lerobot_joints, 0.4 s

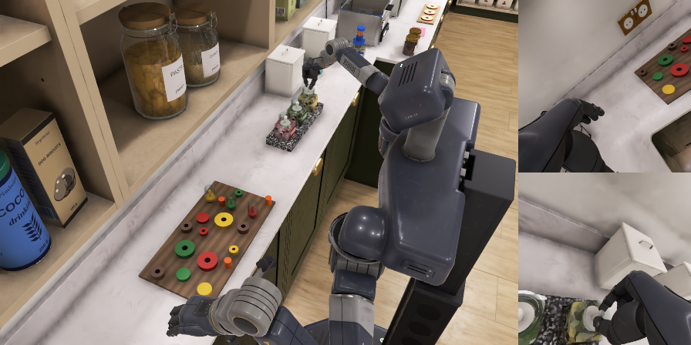R joints 73 83 -69 43 73 -62 -5, 515 -685 138, 0 0 -100, 88 -48 0, 0, tips 16 36 124, 16 58 125, 7 45 62, -10 43 56, -22 42 50. L joints 103 72 -39 110 88 -106 -2, 299 456 259, 0 0 -100, -100 0 0, 96, tips 15 12 123, 21 -106 124, 4 -106 125, -13 -107 122, -28 -104 102. Torso joints 625. Base. Camera 37 760 1047, 32 -66 -68, -90 -44 0
{"right_j1.pos": 73.2, "right_j2.pos": 83.2, "right_j3.pos": -69.3, "right_j4.pos": 43.3, "right_j5.pos": 72.9, "right_j6.pos": -62.2, "right_j7.pos": -4.6, "right_grip.pos": 0, "right_thumb_x.pos": 16.4, "right_thumb_y.pos": 36.1, "right_thumb_z.pos": 123.9, "right_index_x.pos": 15.8, "right_index_y.pos": 58.0, "right_index_z.pos": 125.0, "right_middle_x.pos": 6.8, "right_middle_y.pos": 44.7, "right_middle_z.pos": 62.5, "right_ring_x.pos": -10.5, "right_ring_y.pos": 43.3, "right_ring_z.pos": 55.6, "right_little_x.pos": -22.1, "right_little_y.pos": 42.1, "right_little_z.pos": 50.5, "left_j1.pos": 103.1, "left_j2.pos": 71.6, "left_j3.pos": -39.1, "left_j4.pos": 110.1, "left_j5.pos": 88.3, "left_j6.pos": -106.3, "left_j7.pos": -2.4, "left_grip.pos": 100, "left_thumb_x.pos": 15.1, "left_thumb_y.pos": 12.0, "left_thumb_z.pos": 123.1, "left_index_x.pos": 21.1, "left_index_y.pos": -105.7, "left_index_z.pos": 124.2, "left_middle_x.pos": 4.0, "left_middle_y.pos": -106.2, "left_middle_z.pos": 125.3, "left_ring_x.pos": -12.5, "left_ring_y.pos": -106.9, "left_ring_z.pos": 121.5, "left_little_x.pos": -28.1, "left_little_y.pos": -104.4, "left_little_z.pos": 102.2, "t1.pos": 625.3, "forward.pos": 0.0, "left.pos": 0.0, "turn_left.pos": 0.0}

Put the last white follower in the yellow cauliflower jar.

{"right_j1.pos": 73.1, "right_j2.pos": 82.5, "right_j3.pos": -69.4, "right_j4.pos": 43.4, "right_j5.pos": 72.5, "right_j6.pos": -61.6, "right_j7.pos": -4.6, "right_grip.pos": 0, "right_thumb_x.pos": 16.3, "right_thumb_y.pos": 39.1, "right_thumb_z.pos": 122.9, "right_index_x.pos": 15.8, "right_index_y.pos": 55.0, "right_index_z.pos": 124.0, "right_middle_x.pos": 6.8, "right_middle_y.pos": 44.8, "right_middle_z.pos": 62.4, "right_ring_x.pos": -10.7, "right_ring_y.pos": 43.6, "right_ring_z.pos": 55.4, "right_little_x.pos": -21.7, "right_little_y.pos": 42.0, "right_little_z.pos": 50.5, "left_j1.pos": 103.1, "left_j2.pos": 71.6, "left_j3.pos": -39.1, "left_j4.pos": 110.1, "left_j5.pos": 88.3, "left_j6.pos": -106.3, "left_j7.pos": -2.5, "left_grip.pos": 100, "left_thumb_x.pos": 15.1, "left_thumb_y.pos": 12.0, "left_thumb_z.pos": 123.1, "left_index_x.pos": 21.1, "left_index_y.pos": -105.7, "left_index_z.pos": 124.2, "left_middle_x.pos": 4.0, "left_middle_y.pos": -106.2, "left_middle_z.pos": 125.3, "left_ring_x.pos": -12.5, "left_ring_y.pos": -106.9, "left_ring_z.pos": 121.5, "left_little_x.pos": -28.1, "left_little_y.pos": -104.4, "left_little_z.pos": 102.2, "t1.pos": 625.3, "forward.pos": -0.1, "left.pos": -0.1, "turn_left.pos": 0.0}
